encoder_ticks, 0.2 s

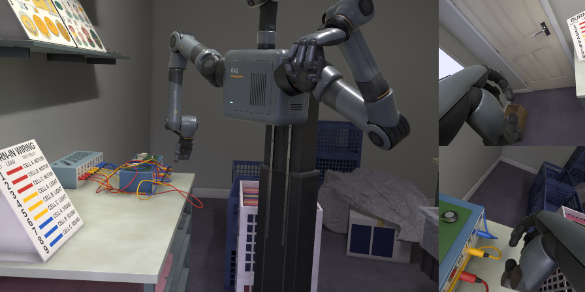R joints 31 121 -119 124 -155 41 27, -2 -569 893, 26 -16 -95, -78 -62 -10, 10, tips 18 28 107, 26 65 109, 6 44 75, -13 41 67. L joints -7 57 56 136 81 -99 13, 392 440 1298, 20 -2 -98, -97 11 -20, 10, tips 18 -28 107, 26 -65 109, 6 -44 75, -13 -40 67. Torso joints 769. Base. Camera 1235 1110 1307, -66 -74 -16, -75 66 4
2402,3420,693,3454,287,2515,2350,10,18,28,107,26,65,109,6,44,75,-13,41,67,1968,2692,2688,3599,2967,922,2192,10,18,-28,107,26,-65,109,6,-44,75,-13,-40,67,769,0,0,2048

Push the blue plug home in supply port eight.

2402,3419,693,3453,288,2515,2350,10,18,28,107,25,66,109,6,44,75,-13,41,67,1968,2691,2689,3599,2968,922,2192,10,17,-28,107,25,-65,108,6,-44,74,-13,-40,66,769,0,0,2048
